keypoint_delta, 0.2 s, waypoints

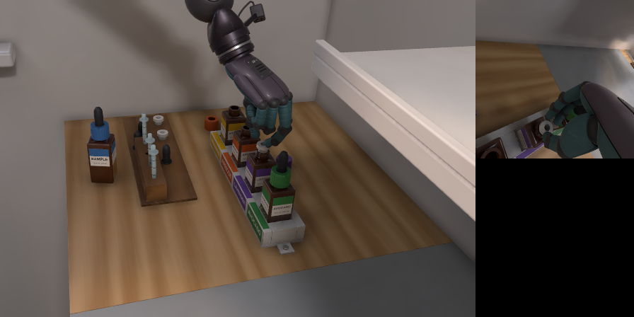R 71 398 712, 0 100 0, 82 0 -57, 17, tips 15 31 124, 24 63 125, 7 62 125, -10 41 66, -21 39 59. Base. Camera 534, 4 53 85, 100 -7 0

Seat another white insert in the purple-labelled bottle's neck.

R500500500506500496494500504t500504500i500495500m500495500l500500500 B500500500
